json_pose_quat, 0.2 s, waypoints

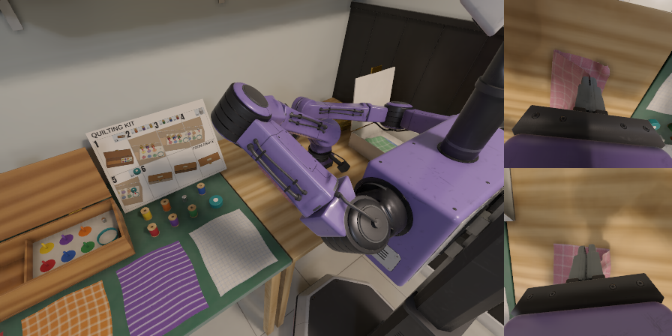R 600 -3 80, 37 17 -91, 22 -97 -10, 6. L 339 54 101, 0 0 -100, 0 100 0, 2. Base. Camera -65 541 717, 64 -38 -67, -53 -85 -2
{"right": {"position": [0.600, -0.003, 0.080], "rotation": [0.069, -0.973, -0.099, -0.196], "gripper": 0.006}, "left": {"position": [0.339, 0.054, 0.101], "rotation": [0.000, 0.002, -1.000, 0.002], "gripper": 0.002}, "base": [0.000, 0.000, 0.000]}

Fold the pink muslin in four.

{"right": {"position": [0.603, 0.032, 0.056], "rotation": [0.092, -0.975, -0.102, -0.174], "gripper": 0.005}, "left": {"position": [0.337, 0.087, 0.072], "rotation": [-0.002, 0.003, -1.000, -0.001]}}
